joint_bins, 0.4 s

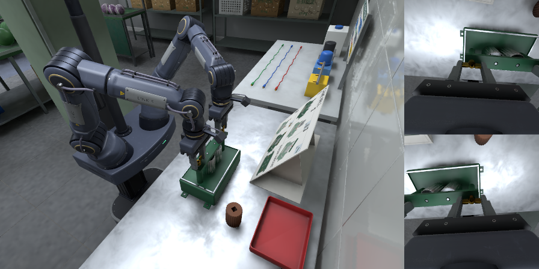R joints -26 30 -9 84 -15 72 24, 491 -114 183, 0 0 -100, -1 -100 0, 43. L joints -7 36 27 82 -33 79 41, 490 69 182, 0 0 -100, -1 -100 0, 43. Torso joints 451. Base. Camera 757 -508 710, -40 64 -66, 87 48 -6

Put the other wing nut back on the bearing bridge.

128 129 128 129 128 127 128 77 128 128 128 129 128 127 128 78 128 128 128 128
